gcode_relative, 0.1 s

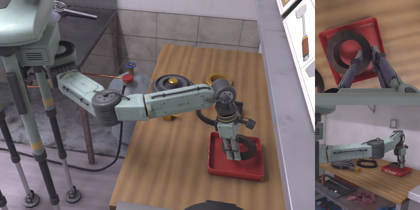R 846 -358 75, 27 -17 -95, -51 -86 1, 23. Base. Camera 495 -1111 912, 8 77 -63, 100 -9 2

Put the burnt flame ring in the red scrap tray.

G91 G1 X-1.1 Y-0.7 Z-10.0 A0.0 B0.0 C0.0 S0.0
